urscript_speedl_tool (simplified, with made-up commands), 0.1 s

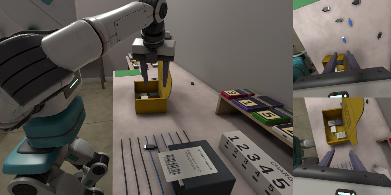R 31 210 539, 7 92 39, 97 3 -24, 61. L 65 229 944, -3 100 -9, 100 3 8, 40. Camera 405, -1 46 89, 100 1 0

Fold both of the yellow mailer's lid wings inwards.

right: speedl(in_tool([0.016, 0.161, 0.001, 0.27, -0.01, -0.65]), a=5)
right: rq_move(132)
left: speedl(in_tool([0.000, 0.000, 0.000, 0.00, 0.00, 0.00]), a=5)
left: rq_move(175)
